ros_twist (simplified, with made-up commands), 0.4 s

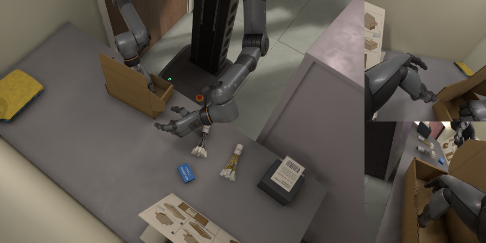R 533 67 32, 0 -1 -100, 41 91 -1, 71, tips 17 -13 122, 29 105 124, 6 44 75, -13 41 67. L 643 269 166, 2 -85 -53, -100 -2 0, 49, tips 17 -1 124, 28 -90 125, 6 -44 75, -13 -40 67. Base. Camera 1022 601 1146, -37 -26 -89, -59 81 1

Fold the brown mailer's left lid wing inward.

right_twist: {linear: {x: -0.001, y: 0.000, z: -0.068}, angular: {x: 0.00, y: 0.00, z: 0.00}}
right_gripper: {position: 0.070}
right_thumb: {thumb_x: 0.000, thumb_y: 0.000, thumb_z: 0.000}
right_index: {index_x: 0.000, index_y: 0.000, index_z: 0.000}
right_middle: {middle_x: 0.000, middle_y: 0.000, middle_z: 0.000}
right_ring: {ring_x: 0.000, ring_y: 0.000, ring_z: 0.000}
left_twist: {linear: {x: 0.000, y: 0.000, z: 0.000}, angular: {x: 0.00, y: 0.00, z: 0.00}}
left_gripper: {position: 0.035}
left_thumb: {thumb_x: 0.000, thumb_y: -0.012, thumb_z: 0.001}
left_index: {index_x: -0.001, index_y: 0.015, index_z: 0.000}
left_middle: {middle_x: 0.000, middle_y: 0.000, middle_z: 0.000}
left_ring: {ring_x: 0.000, ring_y: 0.000, ring_z: 0.000}
cmd_vel: {linear: {x: 0.000, y: 0.000}, angular: {z: 0.000}}
